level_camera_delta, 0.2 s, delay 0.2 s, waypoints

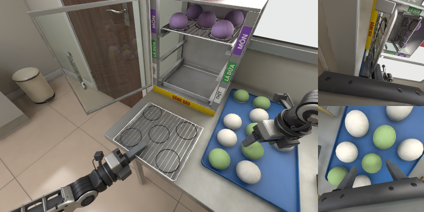R 328 424 234, -2 99 17, 100 0 9, 79. L -55 460 237, 75 -1 66, 0 -100 -1, 5. Base. Head 3 47. Camera 491, 0 73 68, 100 0 0

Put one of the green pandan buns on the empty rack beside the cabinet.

R499543500 L500499500500498500495 B499500500 E499500
